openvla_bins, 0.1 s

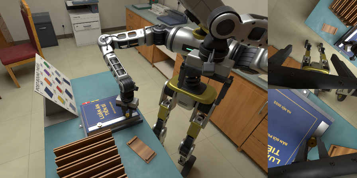R -35 143 884, 0 77 64, 95 20 -24, 25. L 201 9 495, -1 77 64, -77 -41 48, 110. Base. Camera 755, 1 -77 -64

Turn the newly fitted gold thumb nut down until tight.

128 128 128 128 158 153 0 128 128 128 128 128 128 255 128 128 128
